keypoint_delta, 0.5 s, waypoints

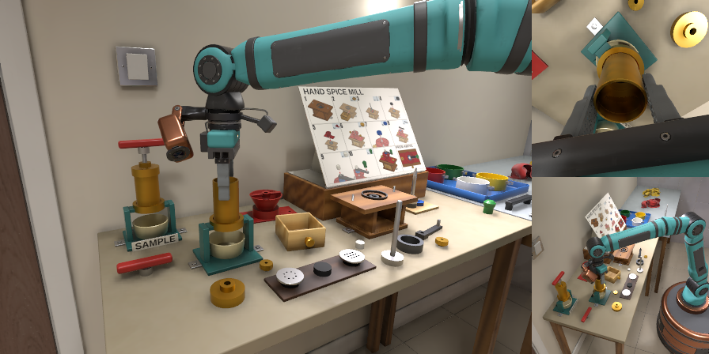R -77 191 593, 0 100 0, -1 0 -100, 51. Camera 344, 0 27 96, 100 -1 0

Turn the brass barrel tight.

R498500501557499449443499552
